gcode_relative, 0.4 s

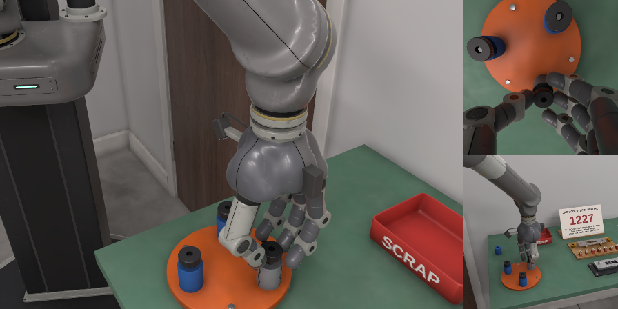R 450 429 878, 0 0 -100, -53 85 -1, 24, tips 0 -21 175, 30 16 176, 0 27 179, -30 14 176. Base. Camera 881 323 1315, -82 11 -56, 13 99 1

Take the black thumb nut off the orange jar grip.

G91 G1 X0.7 Y1.2 Z-0.4 A0.2 B0.3 C46.8 S9.2
M100 (middle) 0.0 -1.5 0.3
